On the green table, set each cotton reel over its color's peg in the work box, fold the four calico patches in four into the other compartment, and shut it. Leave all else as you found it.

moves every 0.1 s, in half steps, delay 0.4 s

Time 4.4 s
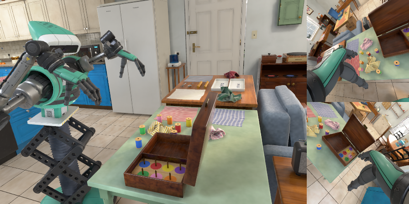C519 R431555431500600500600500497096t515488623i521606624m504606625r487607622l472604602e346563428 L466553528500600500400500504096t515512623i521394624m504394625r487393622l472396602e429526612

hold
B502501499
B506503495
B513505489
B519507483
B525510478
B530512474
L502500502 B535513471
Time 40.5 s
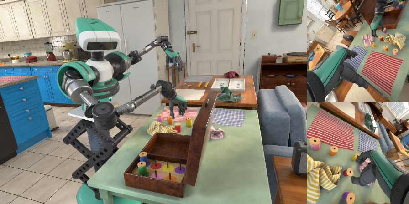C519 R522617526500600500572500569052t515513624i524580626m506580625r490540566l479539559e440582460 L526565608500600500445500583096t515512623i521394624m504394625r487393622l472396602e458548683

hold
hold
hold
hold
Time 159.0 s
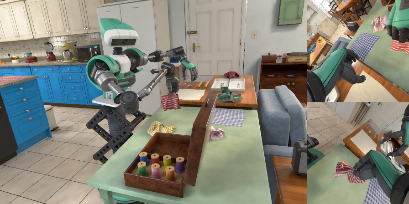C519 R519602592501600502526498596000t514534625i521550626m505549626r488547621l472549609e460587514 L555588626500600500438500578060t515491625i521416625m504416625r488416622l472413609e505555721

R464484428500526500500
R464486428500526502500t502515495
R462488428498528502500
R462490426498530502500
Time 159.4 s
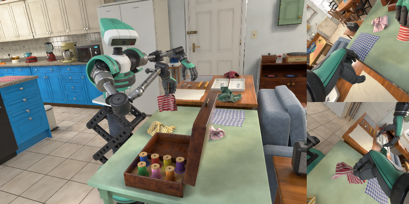C519 R513599578501600501540499591000t514534625i521550626m505549626r488547621l472549609e448585505 L555588626500600500438500578060t515491625i521416625m504416625r488416622l472413609e505555721

R465494430500532500500e406450469
R467498431500532500500e403440476
R468500435500532500500e403430484
R468500437500532500500e405414494
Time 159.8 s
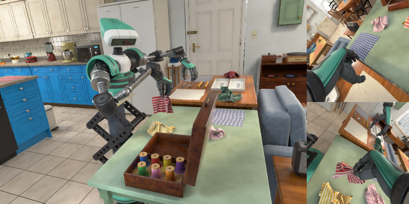C519 R505596563500600501558500582000t514535625i521550626m505549626r488547621l472549609e431580497 L555588626500600500438500578060t515491625i521416625m504416625r488416622l472413609e505555721

R468502437498534502500
R468502437498534502500
R469502439500532500500e421360531
R468502437500532500500
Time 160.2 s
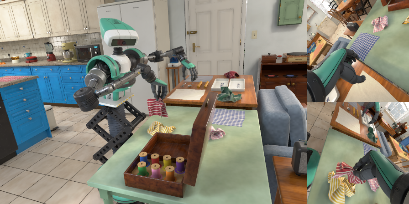C519 R498595549500600501575499566000t514535625i521550626m504549626r488547621l472549609e411568491 L555588626500600500438500578060t515491625i521416625m504416625r488416622l472413609e505555721

R468502437500534500500
R468502437500534500500
R468502437500534500500
R468502437500534500500
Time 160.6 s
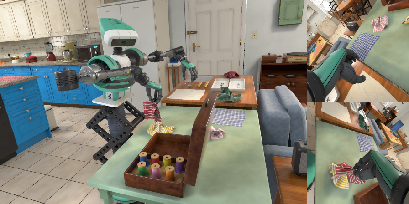C519 R492596536499600500589500546000t514535625i521550626m504549626r488547621l472549609e393542494 L555588626500600500438500578060t515491625i521416625m504416625r488416622l472413609e505555721

R468502437498532500500
R468504437498532500500
R468506435500532500500
R467510433500534500500
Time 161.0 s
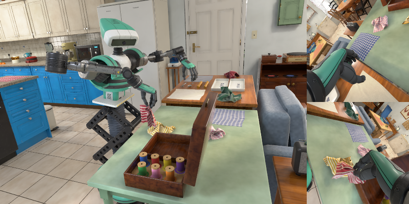C519 R485596523500600501597500523000t514535625i521550626m504549626r488547621l472549609e382526504 L555588626500600500438500578060t515491625i521416625m504416625r488416622l472413609e505555721

R469518431500532500500
R469524429498530500500
R473528428498528502500
R479532429500526502500
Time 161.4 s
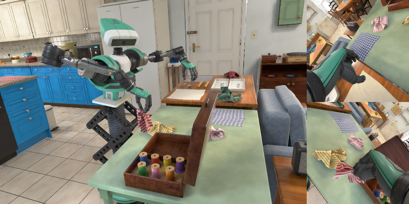C519 R479597509500600501600500499000t514535625i521550626m504550626r488547621l472549609e376519512 L555588626500600500438500578060t515491625i521416625m504416625r488416622l472413609e505555721

R498536431500522502500e533496475
R519536435501518504500e545510460
R544532448501512506500e550532446
R561528459502506508500
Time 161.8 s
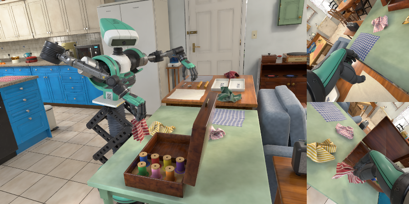C519 R473602494500600500597500477000t514535625i521550626m504550627r488547621l472549609e376515515 L555588626500600500438500578060t515491625i521416625m504416625r488416622l472413609e505555721

R567522467501502506500
R560520475501502506500
R547514482
R534508487500500502500
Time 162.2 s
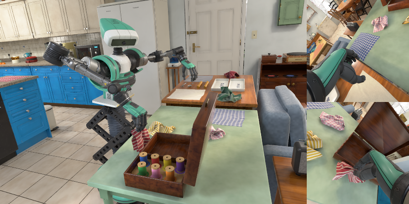C519 R476610481497600502593503464000t514535625i521550626m504550627r488547621l472549609e384518507 L555588626500600500438500578060t515491625i521416625m504416625r488416622l472413609e505555721

R517504494
R506500499
R500498500498500500500
hold
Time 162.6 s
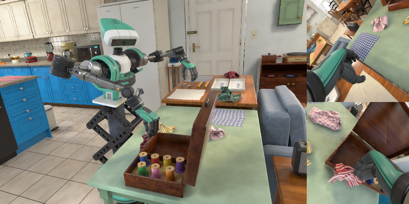C519 R488614475493600504593508463000t514535625i521550626m504550627r488547621l472549609e392532497 L555588626500600500438500578060t515491625i521416625m504416625r488416622l472413609e505555721

hold
hold
hold
hold
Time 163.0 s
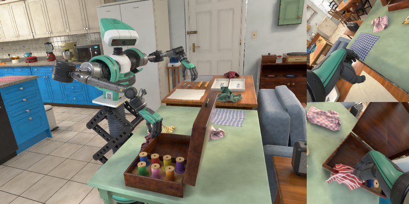C519 R490615474492600504593509463000t514535625i521550626m504550627r488547621l472549609e393536495 L555588626500600500438500578060t515491625i521416625m504416625r488416622l472413609e505555721

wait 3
R510504498
R519508494500500502500
R529512490503500503500
R536514484503500503500
R537516484503500503500
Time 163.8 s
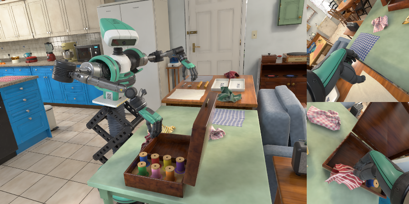C519 R490615475492600503593509463000t514535625i521550626m504550627r488547621l472549609e393536495 L555588626500600500438500578060t515491625i521416625m504416625r488416622l472413609e505555721

R536516484501500504500
R536516486501500504500
R538516488501500504500
R536520488501500504500
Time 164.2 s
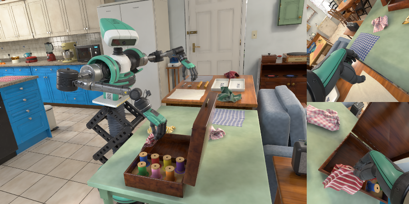C519 R496617473490599505593511464000t514535625i521550626m504550627r488547621l472549609e396549492 L555588626500600500438500578060t515491625i521416625m504416625r488416622l472413609e505555721

R536522486501500504500
R534524487501500504500
R532526489501500504500
R530528489501500504500
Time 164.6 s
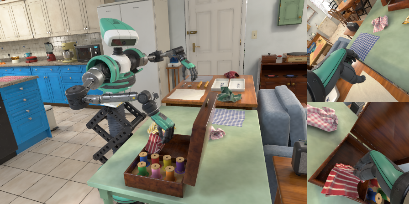C519 R503620469487599506592514464000t514535625i521550626m504550627r488547621l472549609e405569492 L555588626500600500438500578060t515491625i521416625m504416625r488416622l472413609e505555721

R529528490501500504500
R527526490
R523524491498500502500
R519518494500500502500
